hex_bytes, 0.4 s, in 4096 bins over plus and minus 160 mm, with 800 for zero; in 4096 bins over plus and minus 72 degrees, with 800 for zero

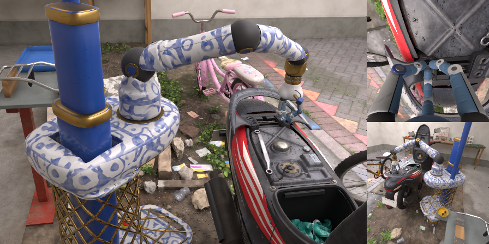R 411 654 1225, 0 100 0, -91 0 42, 7, tips 0 -12 145, 11 5 146, -10 6 145. Base. Camera 705, 1 49 87, 100 -3 0

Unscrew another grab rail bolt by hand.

8067F97FE7FC803562FFF800800800800800800800800800800800800
